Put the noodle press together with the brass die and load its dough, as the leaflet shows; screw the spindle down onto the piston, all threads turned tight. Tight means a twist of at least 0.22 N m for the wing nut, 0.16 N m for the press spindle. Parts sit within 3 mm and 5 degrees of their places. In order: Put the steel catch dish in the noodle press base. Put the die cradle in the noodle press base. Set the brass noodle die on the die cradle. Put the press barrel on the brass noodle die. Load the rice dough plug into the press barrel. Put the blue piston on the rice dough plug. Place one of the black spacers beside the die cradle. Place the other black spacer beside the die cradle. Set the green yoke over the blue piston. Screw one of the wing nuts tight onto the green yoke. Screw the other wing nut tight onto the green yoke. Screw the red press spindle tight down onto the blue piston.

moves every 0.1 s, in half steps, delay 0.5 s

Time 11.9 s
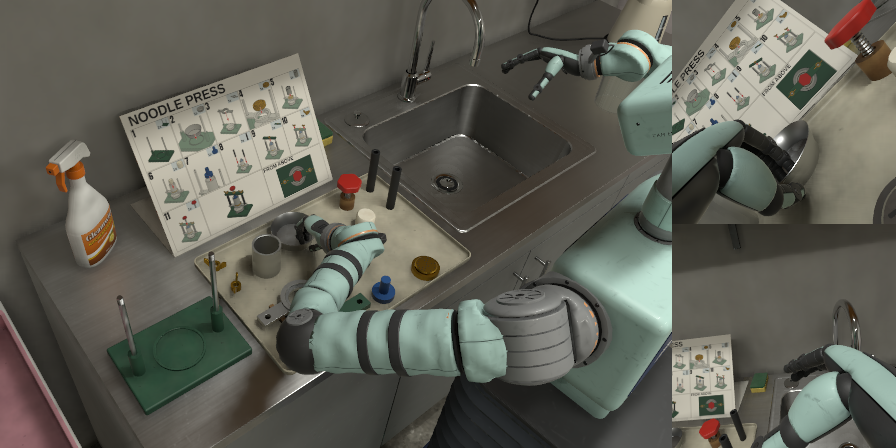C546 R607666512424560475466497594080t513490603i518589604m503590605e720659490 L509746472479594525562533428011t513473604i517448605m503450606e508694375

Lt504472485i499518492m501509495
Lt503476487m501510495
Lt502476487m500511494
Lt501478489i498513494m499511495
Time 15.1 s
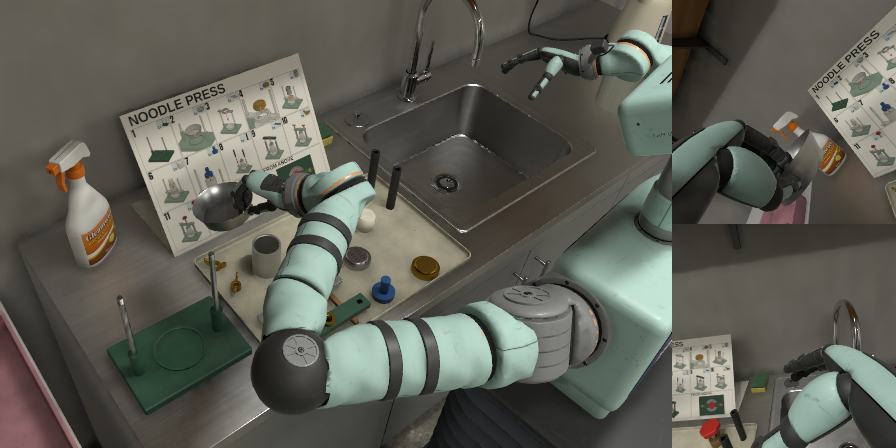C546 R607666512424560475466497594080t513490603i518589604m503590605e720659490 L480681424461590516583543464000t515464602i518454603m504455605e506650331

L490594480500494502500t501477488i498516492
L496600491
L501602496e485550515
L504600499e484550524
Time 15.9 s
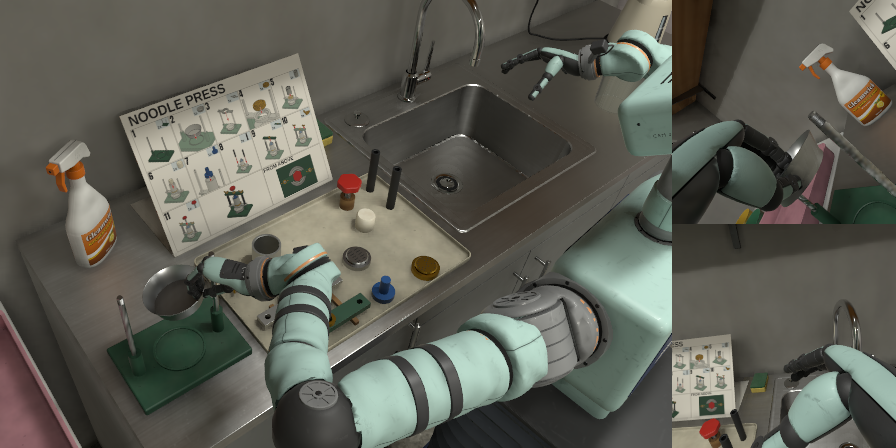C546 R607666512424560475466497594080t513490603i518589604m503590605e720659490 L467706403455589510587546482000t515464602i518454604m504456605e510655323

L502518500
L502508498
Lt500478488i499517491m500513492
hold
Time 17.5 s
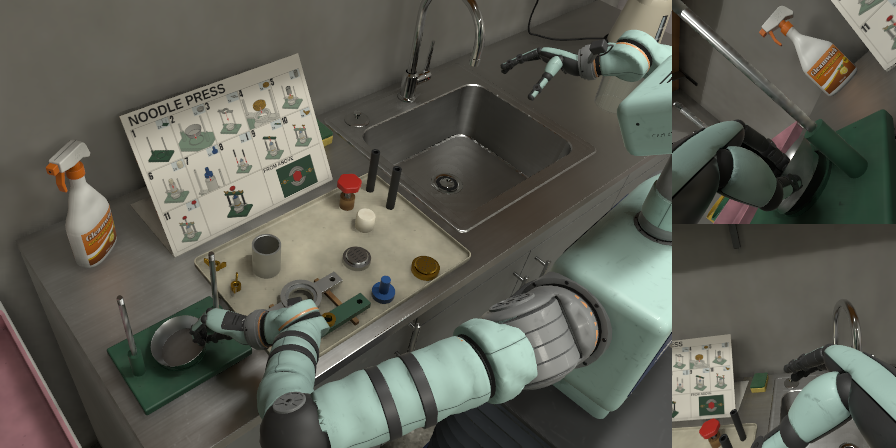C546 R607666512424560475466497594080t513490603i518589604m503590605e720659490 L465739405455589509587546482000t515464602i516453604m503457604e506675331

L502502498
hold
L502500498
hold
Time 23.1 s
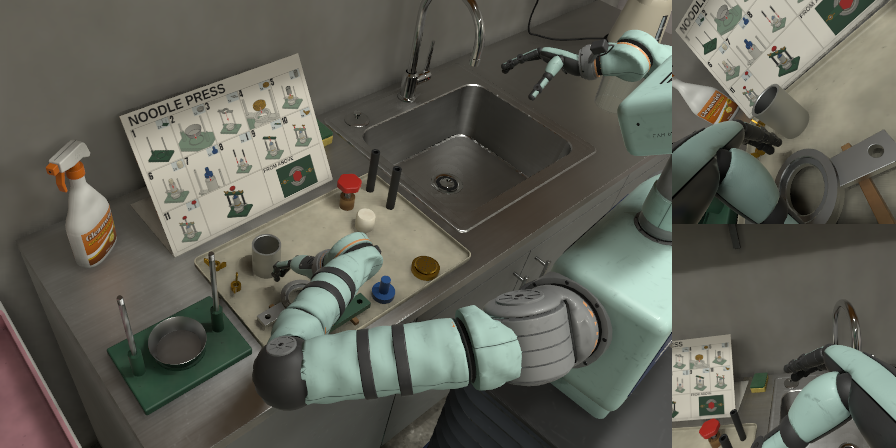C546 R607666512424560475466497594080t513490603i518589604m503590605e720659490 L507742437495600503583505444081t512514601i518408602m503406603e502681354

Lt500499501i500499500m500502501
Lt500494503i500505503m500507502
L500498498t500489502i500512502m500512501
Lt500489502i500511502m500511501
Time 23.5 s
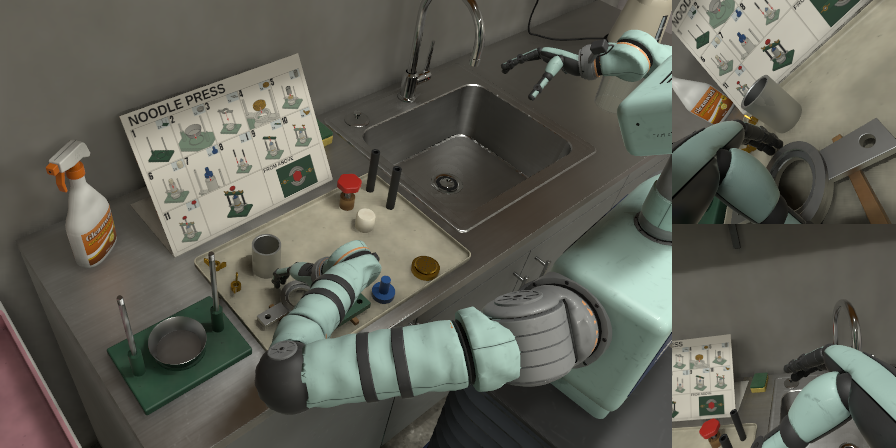C546 R607666512424560475466497594080t513490603i518589604m503590605e720659490 L507746437495600503583506444081t513513602i518409603m503408603e503684354

Lm500505500
Lt500494501i500502501m500501500
Lt500486502i500507502m500503500
Lt500478502i500513502m500506500
Lt501476502i500515502m500508501
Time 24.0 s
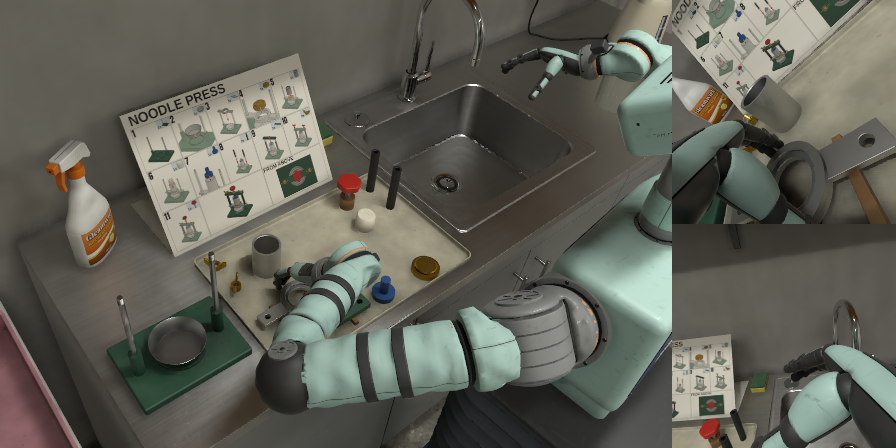C546 R607666512424560475466497594080t513490603i518589604m503590605e720659490 L507746437495600503583506444081t513508604i518413605m503414605e503684354

Lt501477501i499516501m501509500
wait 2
L502476498
L502450498
L500424498e489452498
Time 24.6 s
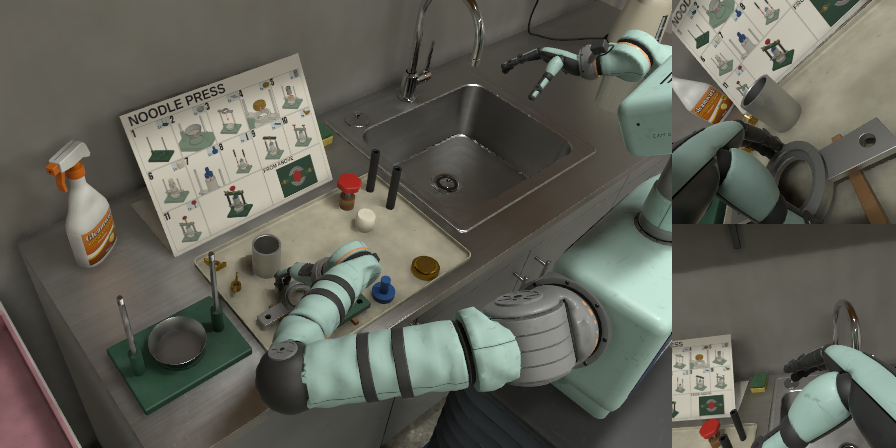C546 R607666512424560475466497594080t513490603i518589604m503590605e720659490 L507746437495600503583506444074t513503605i518417605m503417605e503684354

L500402498
L502392498
L502388500
L498388498
L491390494
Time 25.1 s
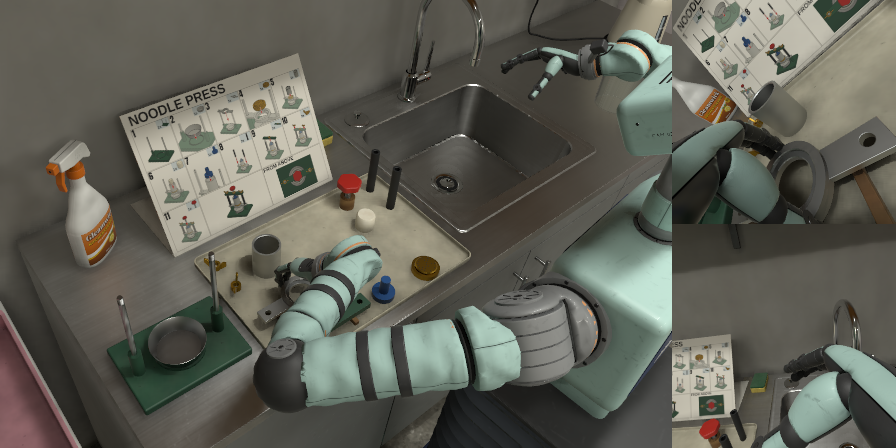C546 R607666512424560475466497594080t513490603i518589604m503590605e720659490 L507739437495600503583506444073t513504605i518418605m503418605e501678354

L478396484
L462404473
L443420463500502500500
L427438454
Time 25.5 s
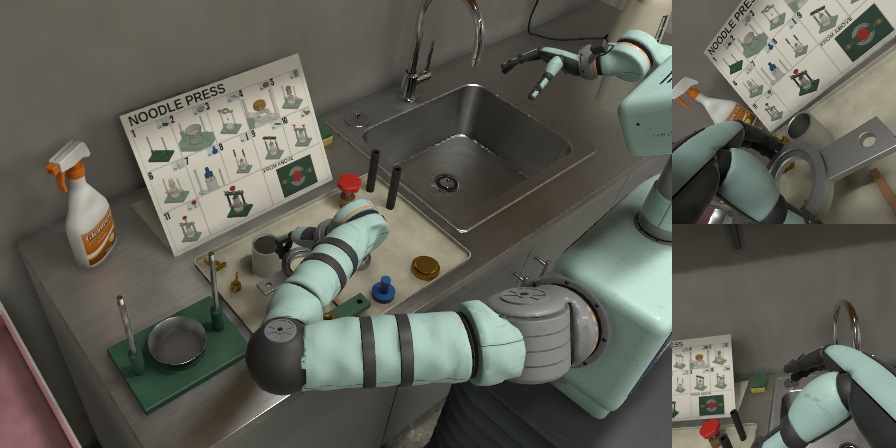C546 R607666512424560475466497594080t513490603i518589604m503590605e720659490 L506718437495600503583506444073t513504605i518418605m503418605e500667353

L418456448
L413470444
L411478445
L411480445
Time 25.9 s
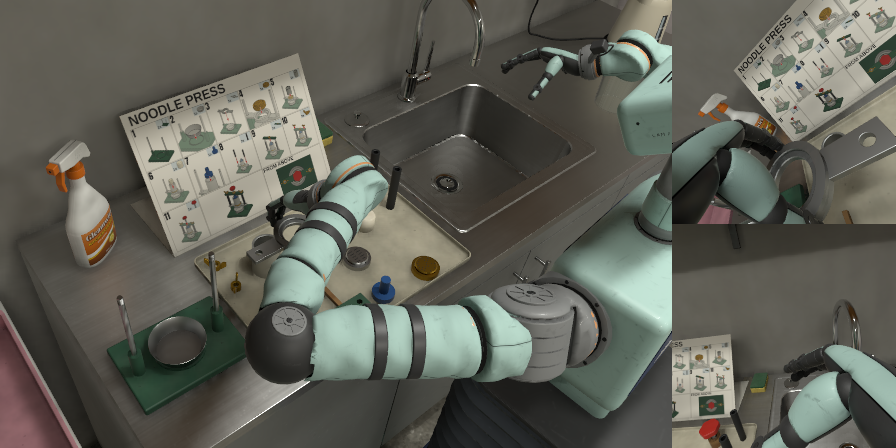C546 R607666512424560475466497594080t513490603i518589604m503590605e720659490 L500694433495600503583506444073t513504605i518418605m503418605e502652343

L413480444
L415480444
L427488452
L443500463
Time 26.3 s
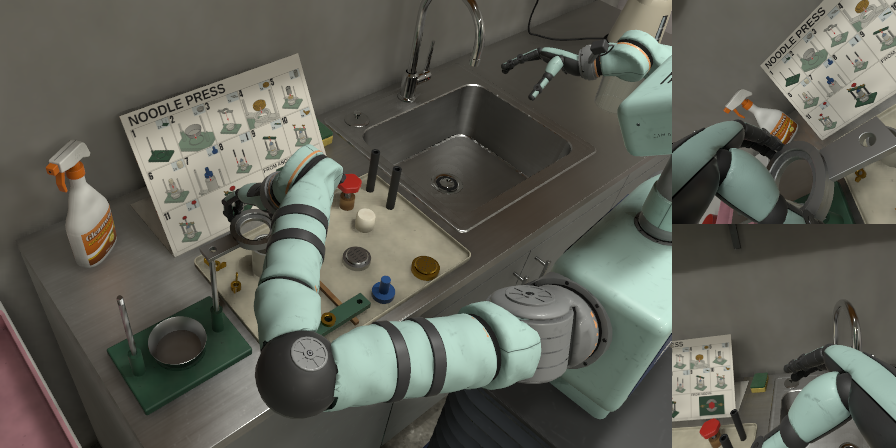C546 R607666512424560475466497594080t513490603i518589604m503590605e720659490 L481686422496600503582505443073t513504605i518418605m503418605e507648331

L464518475
L483528487
L495526495
L500518498
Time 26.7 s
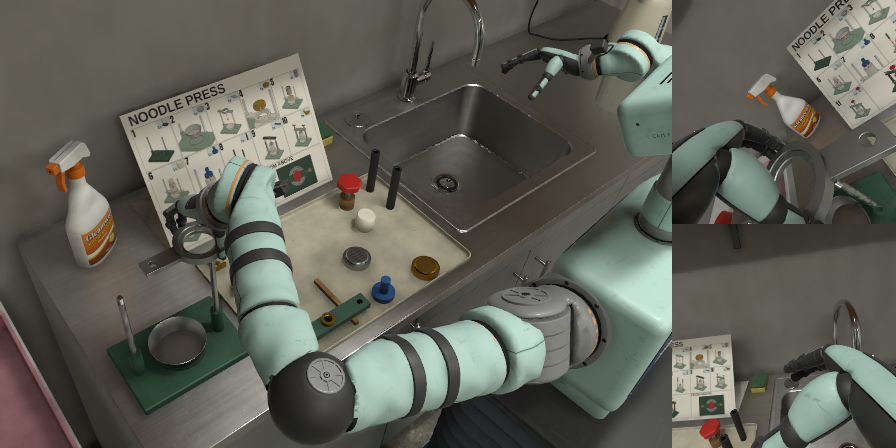C546 R607666512424560475466497594080t513490603i518589604m503590605e720659490 L463683411496600503582505443073t513504605i518418605m503418605e509647326

L502506500500502500500
L504498499
hold
hold
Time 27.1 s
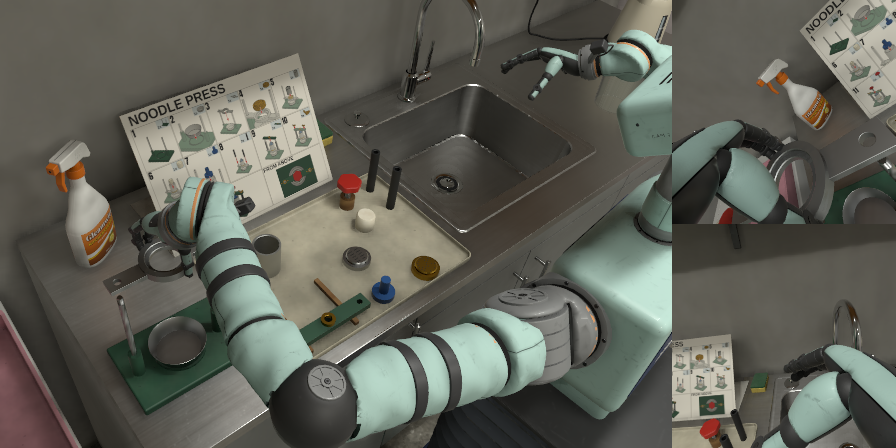C546 R607666512424560475466497594080t513490603i518589604m503590605e720659490 L454687406496600503582505443073t513504605i518418605m503418605e509648325

hold
hold
L504496499
hold
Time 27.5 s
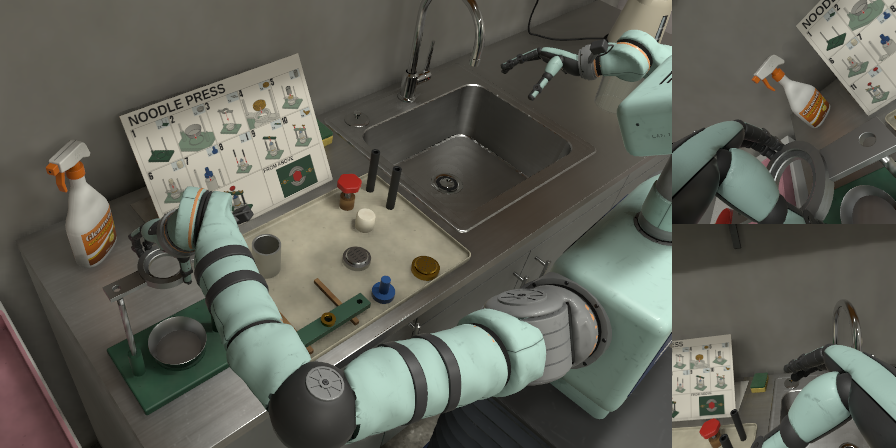C546 R607666512424560475466497594080t513490603i518589604m503590605e720659490 L453689406496600503582505443073t513504605i518418605m503418605e509649325

hold
L502502500498498500500
L502508500496498501500
L502508500
L502508500
L502508500t502477501
L504506497
L504506497
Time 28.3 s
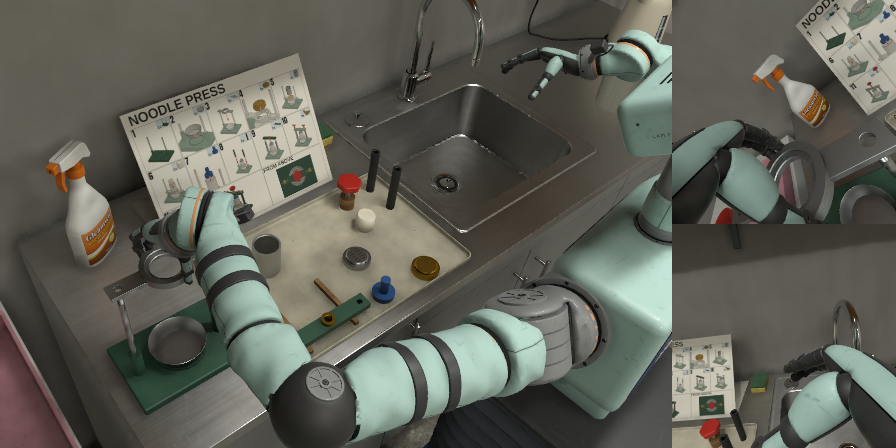C546 R607666512424560475466497594080t513490603i518589604m503590605e720659490 L454690406496600502582505443073t513504605i518418605m503418605e509649325

L502506498
L502502500
hold
hold
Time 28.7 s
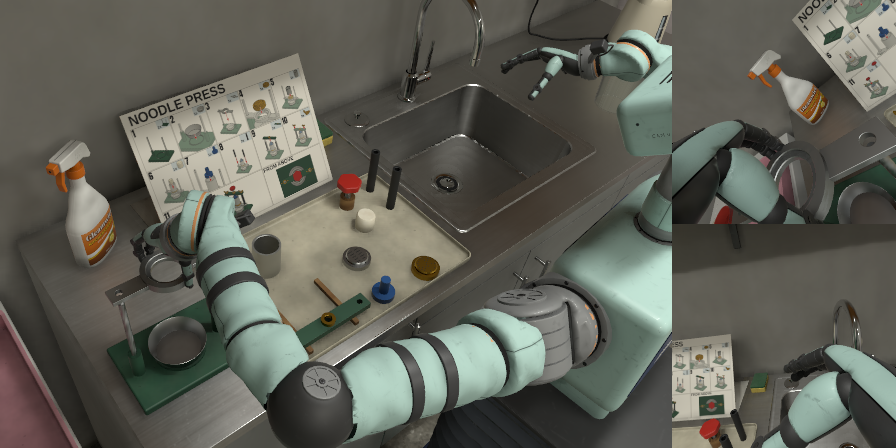C546 R607666512424560475466497594080t513490603i518589604m503590605e720659490 L454693406495600501582504443073t513504605i518418605m503418605e509650326

L502494498500502502500
hold
L502496498502502498500
L502498498504500497500
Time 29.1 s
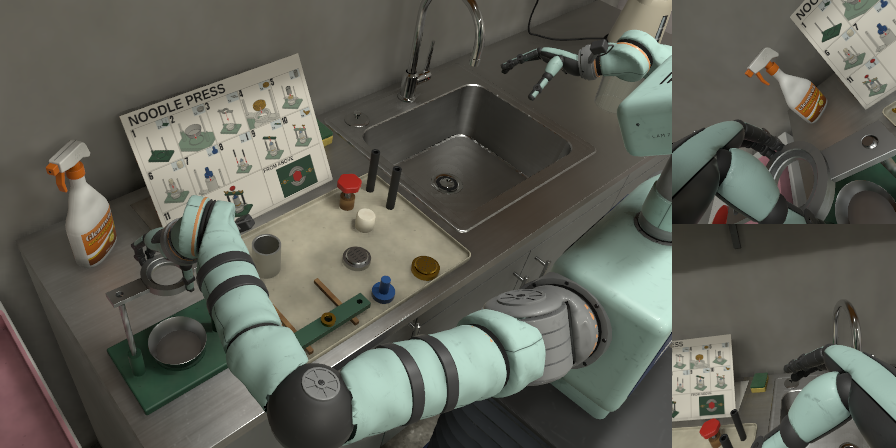C546 R607666512424560475466497594080t513490603i518589604m503590605e720659490 L454695406495600501582505443073t514504605i518418605m503418605e509650326

L502500498507500496500
L502500498509500494500
L502498498
Lt500477501
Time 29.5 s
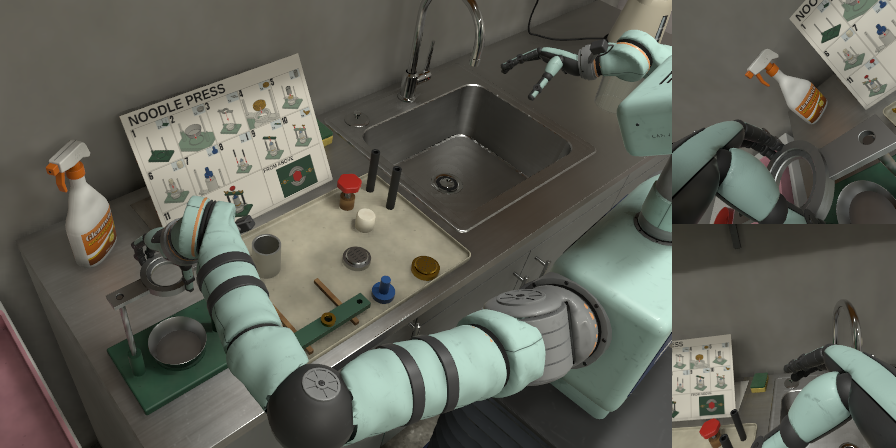C546 R607666512424560475466497594080t513490603i518589604m503590605e720659490 L453694406495600501582505442073t514504605i518418605m503418605e509650325

hold
L502496500
hold
L502496500495502503500
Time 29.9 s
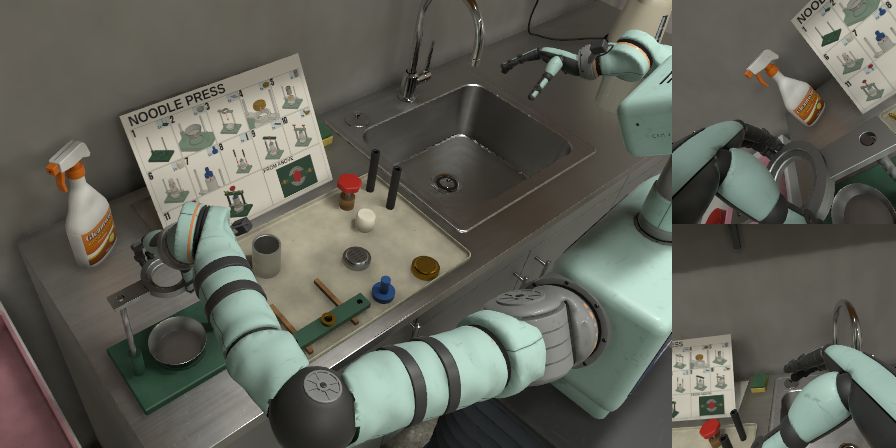C546 R607666512424560475466497594080t513490603i518589604m503590605e720659490 L453695406498600506582505443073t514504605i518418605m503418605e509650324

L502498500491502506500
L502506500493500506500
L504512499
Lt499477501
hold
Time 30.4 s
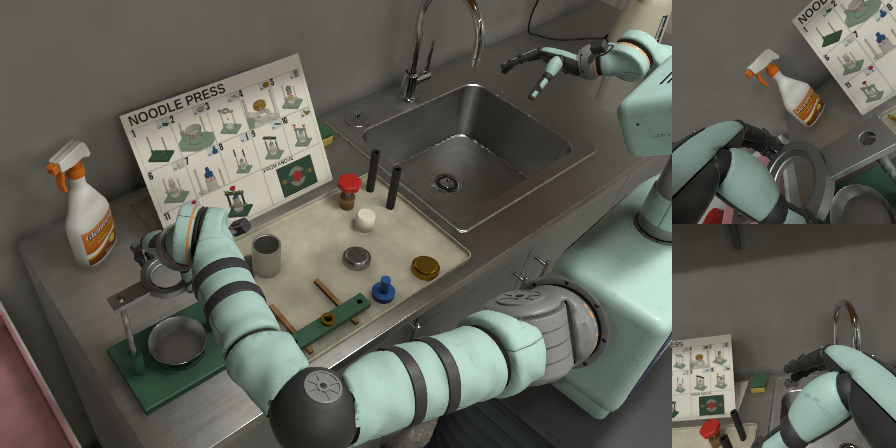C546 R607666512424560475466497594080t513490603i518589604m503590605e720659490 L453695406499600506582505443073t514504605i518418605m503418605e509650324

L502496498
hold
L502500500
L502518500
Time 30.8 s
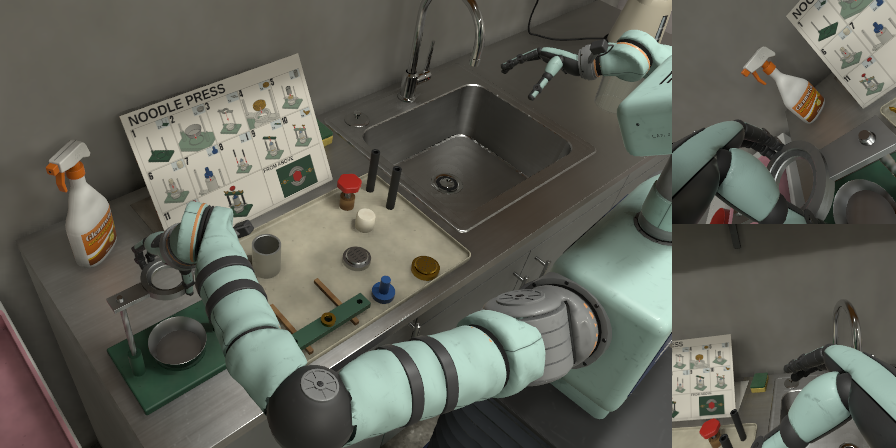C546 R607666512424560475466497594080t513490603i518589604m503590605e720659490 L453697406495600502581505442073t514504605i518418605m503418605e509651325

L502540500
L502562498e495516505
L502578498
L502584500
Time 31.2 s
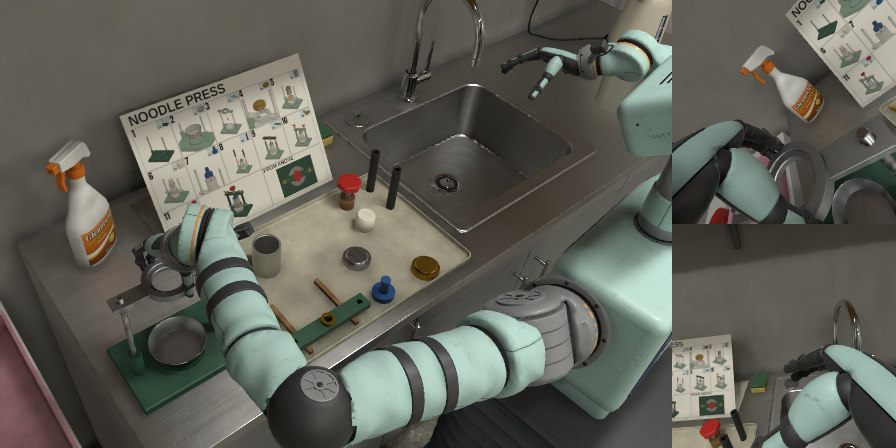C546 R607666512424560475466497594080t513490603i518589604m503590605e720659490 L453698406495600502581505442073t513504605i518418605m503418605e509651325

L502580500
L504566497
L504548497
L502532500
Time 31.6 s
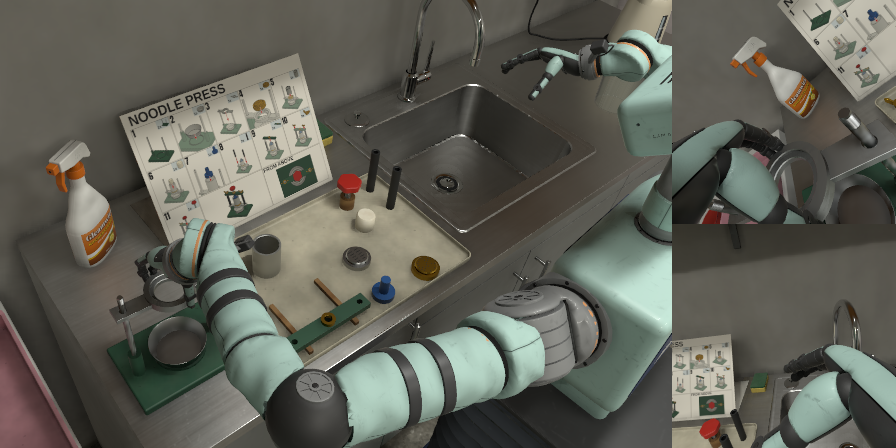C546 R607666512424560475466497594080t513490603i518589604m503590605e720659490 L453709406495600502581505442073t513504605i518418605m503418605e508655326

L502518500
L504506497
hold
L502496500
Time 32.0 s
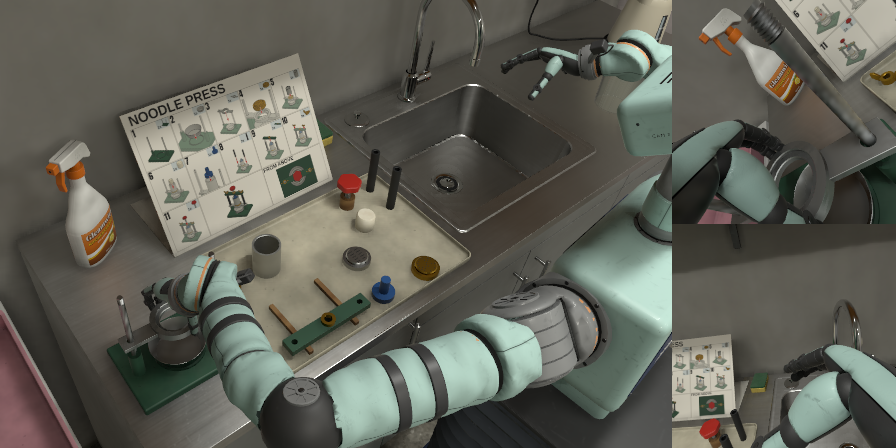C546 R607666512424560475466497594080t513490603i518589604m503590605e720659490 L453726405496600502581504442073t513504605i518418605m503418605e506662328

hold
Lt500483501i499511501m501506500
Lt500494501i500504501m500502500
L502494500t500501500i500499500m500499500
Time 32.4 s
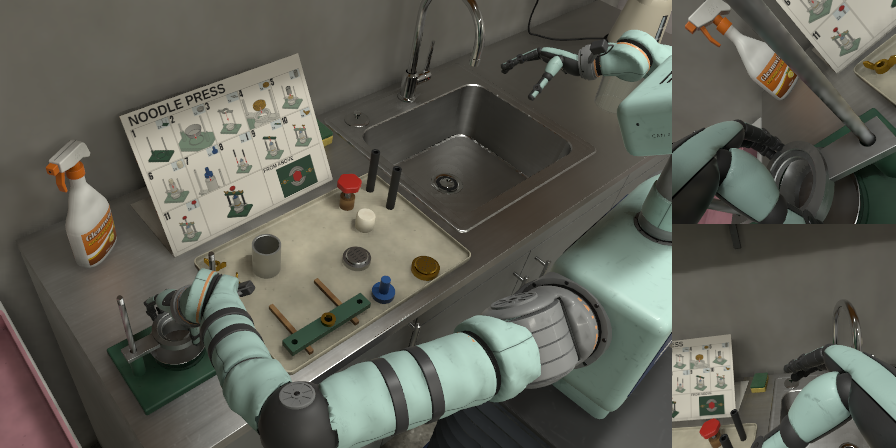C546 R607666512424560475466497594080t513490603i518589604m503590605e720659490 L453731405496600502581505442073t513504605i518418605m503418605e506664328

Lt500501500i500499500m500499500
L502490498t500501500i500498500m500498500
L502474498t500501500i500498500m500497500
L502454500t500505499i500495499m500494500
L502426500t500507498i500493498m500493499
L502404500t500505498
L506396499500502500500
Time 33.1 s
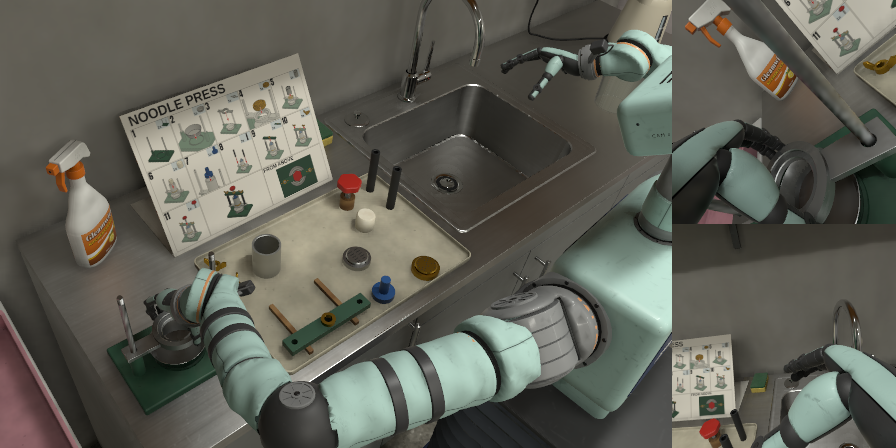C546 R607666512424560475466497594080t513490603i518589604m503590605e720659490 L453730405495600502581505442078t513506604i518416605m503416605e506664328

L511396502500504500500i500500499
L524410509500508500500
L538430517500514498500i500501500
L556458525498520498500t500500501m500501501
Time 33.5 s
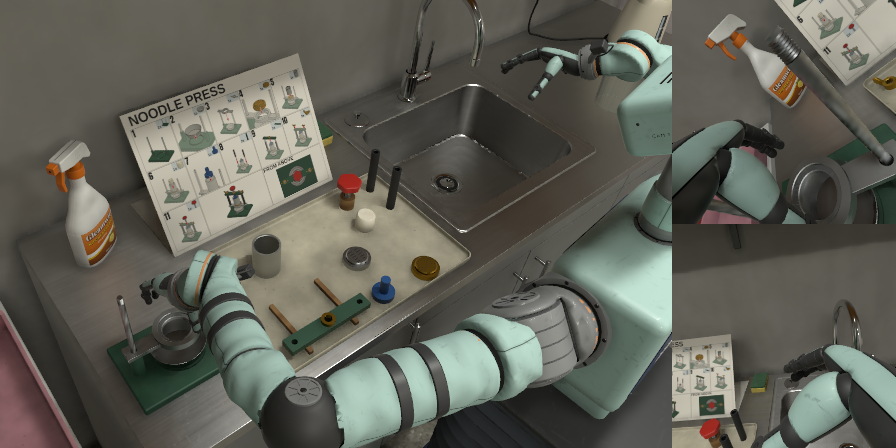C546 R607666512424560475466497594080t513490603i518589604m503590605e720659490 L453715406495600502581505442081t513512603i518409603m503409604e507657326

L572482534498526498500t500499501
L583506538500530498500t500497501
L588524541500532498500t500491503i500504502m500504501
L590534543500532498500t500498500i500500501m500501500
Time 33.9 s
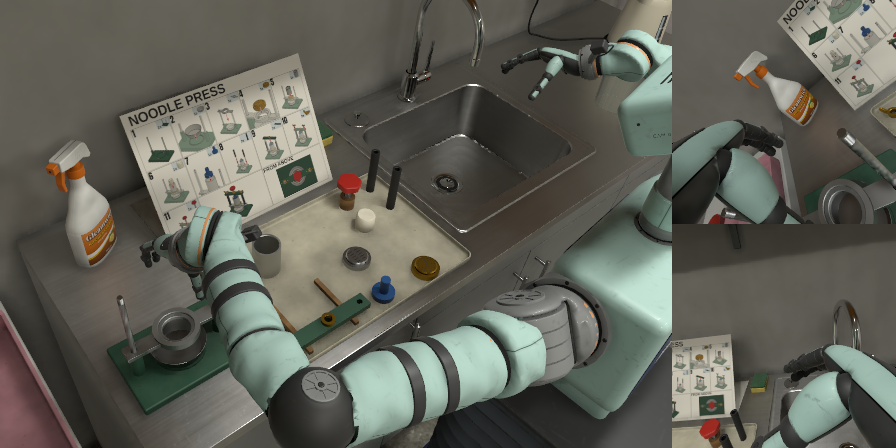C546 R607666512424560475466497594080t513490603i518589604m503590605e720659490 L457697407495600502578505438081t513513602i518409603m503408604e509651325

L590536543500532498500t500496501i500502500m500502500e489512517
L590536541500532498500t500502499e486518523
L590534543500532498500t500501500i500501500m500501500
L590534543500532498500
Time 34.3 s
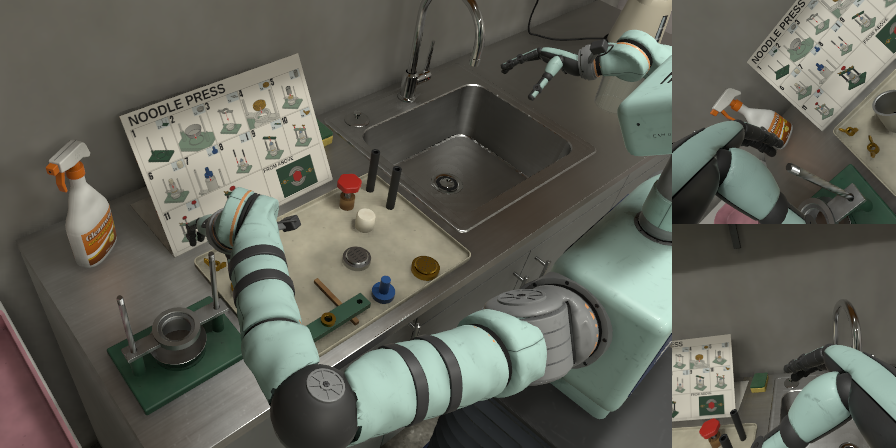C546 R607666512424560475466497594080t513490603i518589604m503590605e720659490 L473696415496600502564504423081t513511603i518410603m503409605e510649325

L590534541500532498500i500498499m500502500
L590534541500534498500
L590534541500534498500t500499500i500498499
L590536541500532498500m500501500
